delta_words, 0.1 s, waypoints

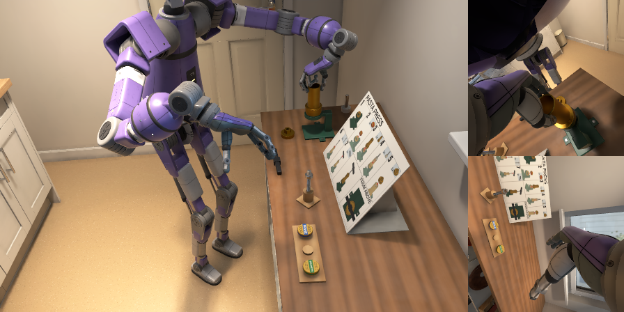R -24 644 805, 24 72 -65, 94 0 35, 96, tips 15 -12 123, 21 106 124, 4 106 125, -13 107 122. L 240 799 1431, 0 100 -1, 100 0 -8, 41, tips 16 -17 124, 23 -74 125, 6 -73 125, -10 -43 56. Base. Camera 1014, -6 61 79, 100 9 0

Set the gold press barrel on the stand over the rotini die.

R up 1 tipaway 0t500500500 L left 1 down 1 away 2 cw 5 close 14t503471493i499514496m500511496r500501501 B500500500
